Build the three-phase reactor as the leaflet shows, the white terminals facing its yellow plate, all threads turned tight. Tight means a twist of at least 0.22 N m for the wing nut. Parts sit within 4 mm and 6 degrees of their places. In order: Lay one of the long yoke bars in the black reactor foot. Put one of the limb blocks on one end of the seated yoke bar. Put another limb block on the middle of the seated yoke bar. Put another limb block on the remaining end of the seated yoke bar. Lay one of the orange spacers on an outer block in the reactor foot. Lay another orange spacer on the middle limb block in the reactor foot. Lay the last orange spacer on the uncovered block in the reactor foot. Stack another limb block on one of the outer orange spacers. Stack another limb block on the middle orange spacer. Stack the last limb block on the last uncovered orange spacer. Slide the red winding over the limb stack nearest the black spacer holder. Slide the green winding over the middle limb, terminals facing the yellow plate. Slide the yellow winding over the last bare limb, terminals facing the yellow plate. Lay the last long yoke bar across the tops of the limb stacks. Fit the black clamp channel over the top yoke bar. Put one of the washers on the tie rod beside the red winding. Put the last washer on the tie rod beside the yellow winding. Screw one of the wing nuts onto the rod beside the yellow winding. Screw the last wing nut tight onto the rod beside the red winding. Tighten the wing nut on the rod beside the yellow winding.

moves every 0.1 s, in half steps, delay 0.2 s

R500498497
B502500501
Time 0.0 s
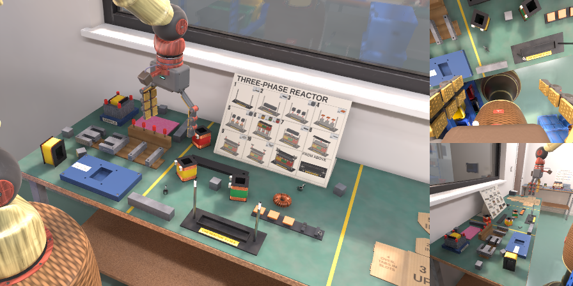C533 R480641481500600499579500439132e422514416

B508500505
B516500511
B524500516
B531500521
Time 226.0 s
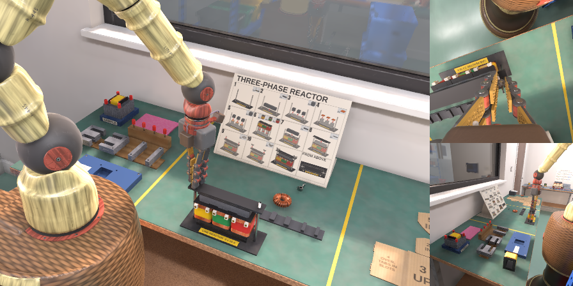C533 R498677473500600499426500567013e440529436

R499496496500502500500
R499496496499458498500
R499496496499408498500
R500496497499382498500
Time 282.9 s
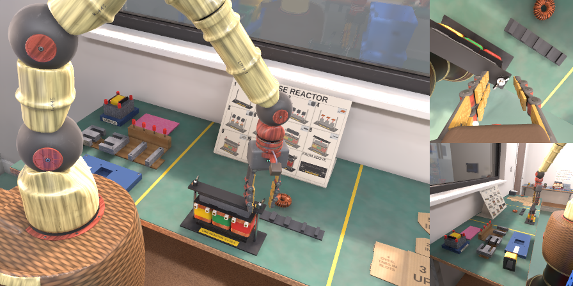C533 R541677452500600499597500525047e473530438

R497496500500378500500
R497496500498386501500
R497496500500426500500
hold
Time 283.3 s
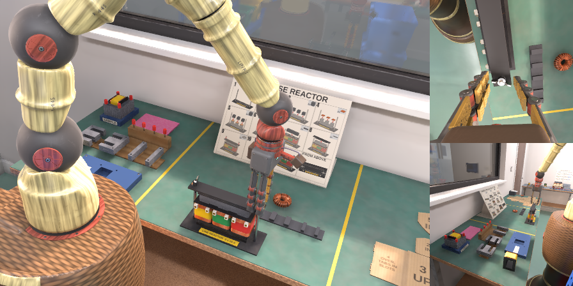C533 R541677452500600499542501591047e473530438

R496496498500496500500
hold
hold
R497498500500494500460
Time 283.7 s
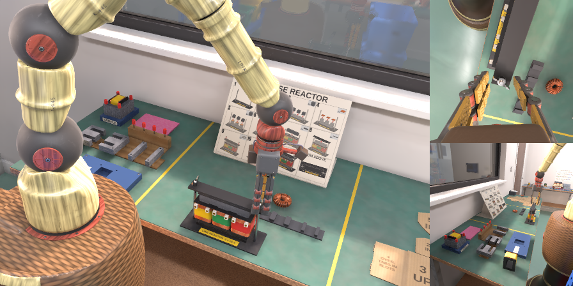C533 R541677452500600499511501599047e473529438

R496498498500488500460
R496498498500486500460
R496496498500490500500
R497496500500508500460
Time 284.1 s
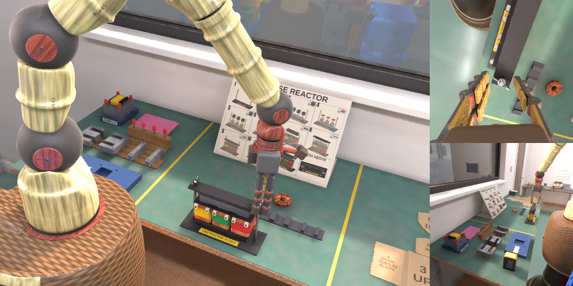C533 R541677452500600499507501600047e474530438

R499496498502530499464
R499498498502554499500
R500496500500570497500
R501496502499580498500
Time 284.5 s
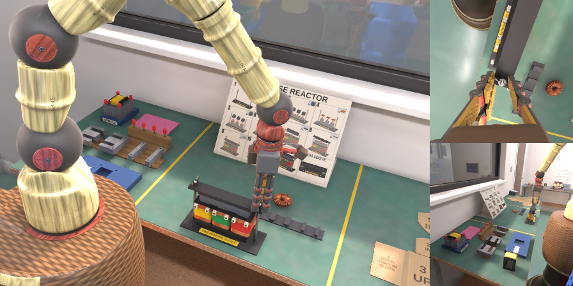C533 R541677452499600499512501599023e473530437

R497496500500576500500
R496496498500548500500
R496496498500520500500
hold
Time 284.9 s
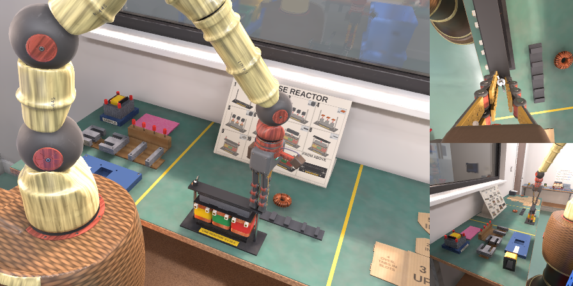C533 R541678452500600499560500580014e473530438

hold
R496496498500526500500
R496496498500554500500
R496496498500568500500
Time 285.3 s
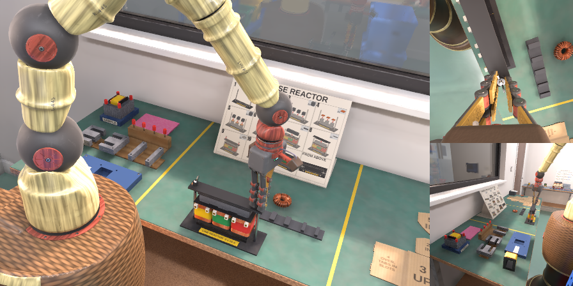C533 R541678452500600499567500575013e473530438

R496496498500566500500
R496496498500542500500
R496496498500518500500
hold
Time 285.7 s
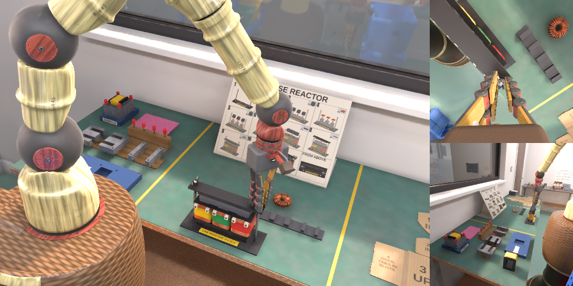C533 R541678452500600499591500541013e473530438

hold
R496496498500528500500
R496496498500554500500
R496496498500568500500
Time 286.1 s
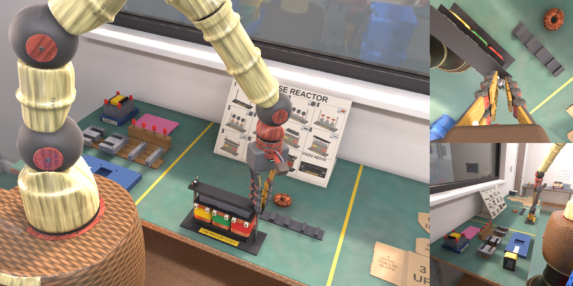C533 R541678452500600499594500534013e473530438

R496496498500564500500
R496496498500542500500
R496496498500518500500
hold
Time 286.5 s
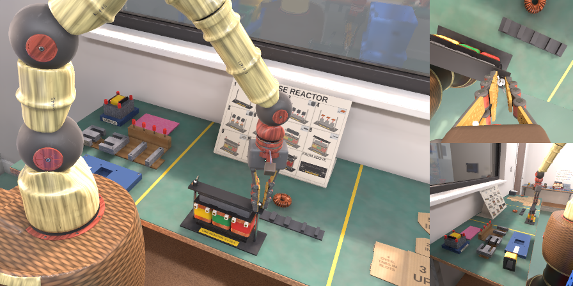C533 R541678452500600499600500493013e473530438

hold
R496496498500528500500
R496496498500556500500
R496496498502568499500
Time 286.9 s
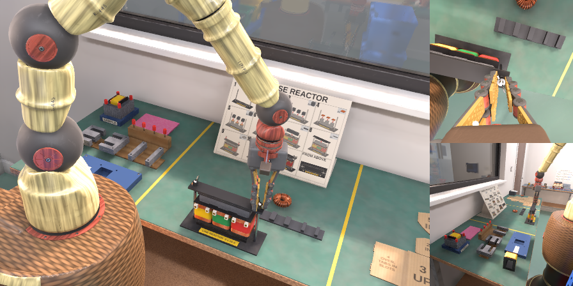C533 R541678452500600499599500485013e473530438

R498496497502564499500
R499496498500544500500
hold
hold
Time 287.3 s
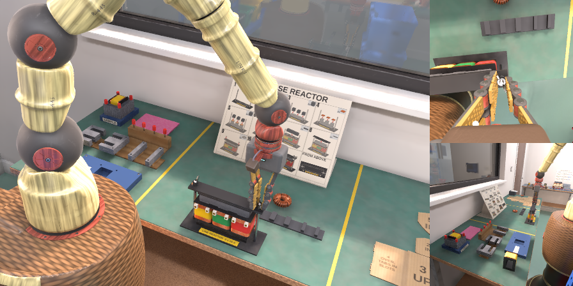C533 R541678452501600499586498448016e473529437

hold
R502496499500508500523
hold
hold
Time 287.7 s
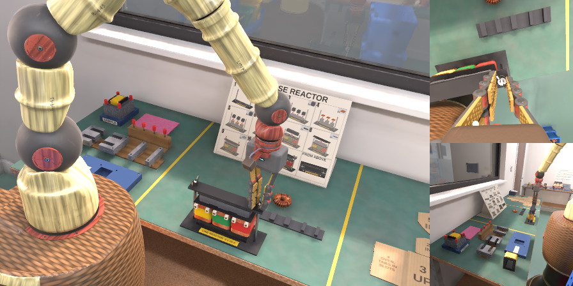C533 R541678452500600498582499443017e473530438

hold
hold
hold
hold
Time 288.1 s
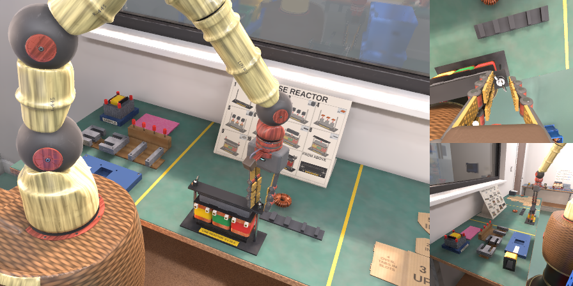C533 R541678452500600498580499440033e473530438

hold
hold
hold
R497480500
R497460500500496500500
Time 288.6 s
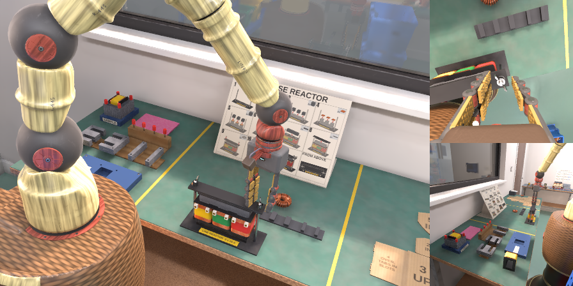C533 R541678452500600498580499440040e473530438

R494438499500476500500
R491430502500454500500
R483444508501440502500
R471466512501436502500
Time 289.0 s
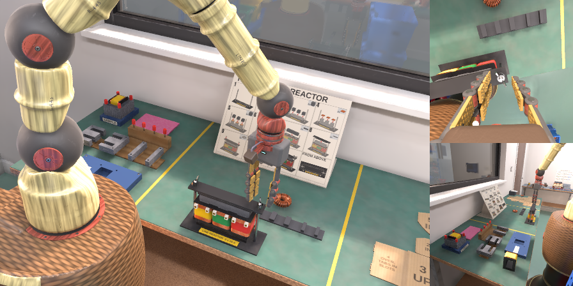C533 R541671452500600498584499445040e469527437

R464486516500434500500
R458494518500434500503
R455500517500434500500
R454502519500434500500
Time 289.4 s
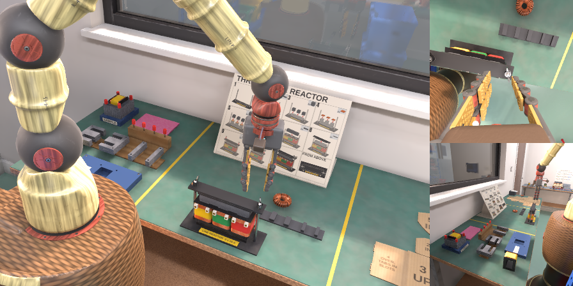C533 R536663455501600499599499487040e461523436

R452502520500434500500
R451504521500436503500
R451506521501436502500
R453508522500434500500
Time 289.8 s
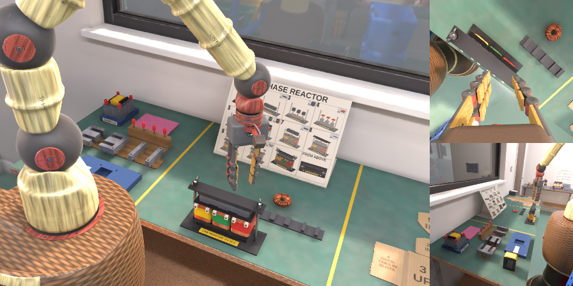C533 R527664459501600499594499535043e456521437

R452506520500434500500
R451506521500434500500
R451506521501434502503
R451506521501434502500
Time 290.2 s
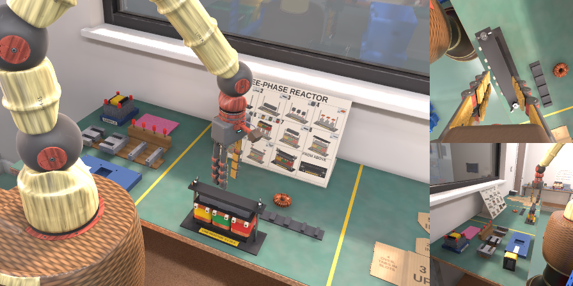C533 R518666463501600499567500574043e451520437

R453506522501434502500
R452508520500436500500
R453506522500436500500
R454506519501440502500
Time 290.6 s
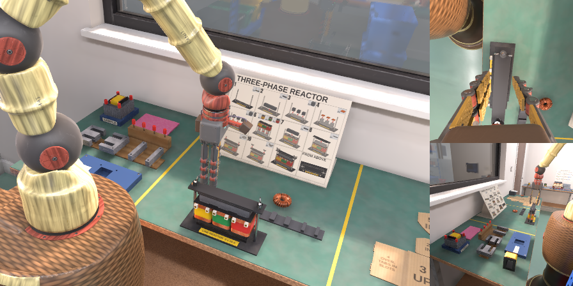C533 R508668468500600500525500597044e447519438

R466510514501454502500
R478514507503470500500
R490510503503484500500
hold
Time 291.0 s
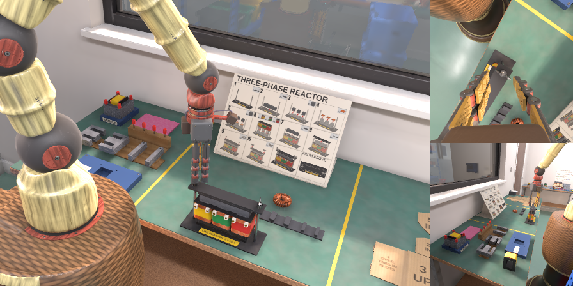C533 R499670472500600500484500599046e443519438

R499496498500500500500
hold
hold
hold
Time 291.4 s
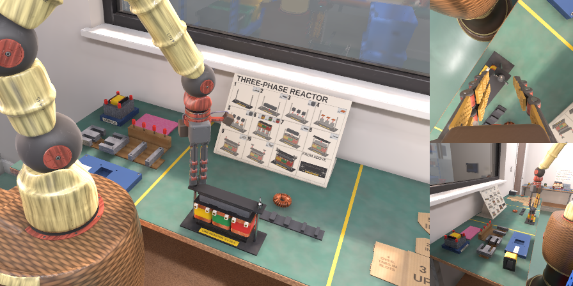C533 R498672473500600500477500597046e444520439

hold
hold
R502498499
R502500499
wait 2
